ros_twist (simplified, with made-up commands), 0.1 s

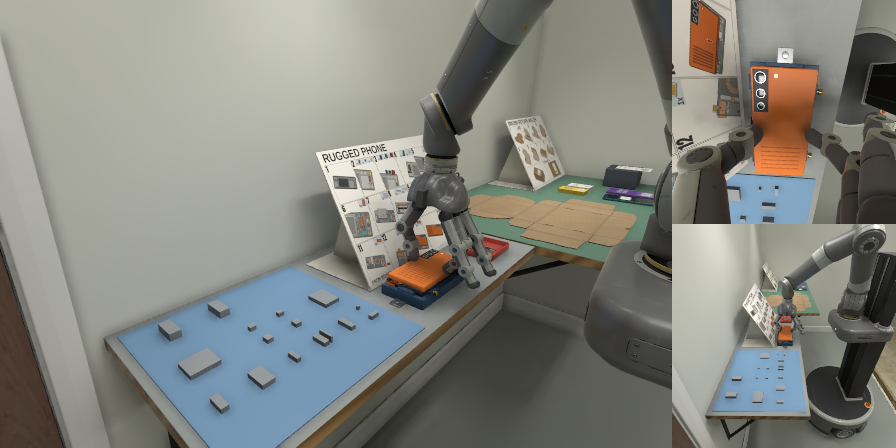R 445 5 865, 3 0 -100, -100 5 -3, 54, tips 0 -40 176, 30 108 170, 0 38 178, -30 103 173. Base. Camera 131 664 1183, 61 -72 -33, -76 -65 -1

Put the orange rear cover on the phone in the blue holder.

twist: {linear: {x: 0.000, y: -0.002, z: -0.010}, angular: {x: 0.02, y: -0.07, z: 0.00}}
gripper: {position: 0.039}
thumb: {thumb_x: 0.000, thumb_y: 0.000, thumb_z: 0.000}
index: {index_x: 0.000, index_y: 0.000, index_z: 0.000}
middle: {middle_x: 0.000, middle_y: 0.000, middle_z: 0.000}
ring: {ring_x: 0.000, ring_y: 0.000, ring_z: 0.000}
cmd_vel: {linear: {x: 0.000, y: 0.000}, angular: {z: 0.00}}
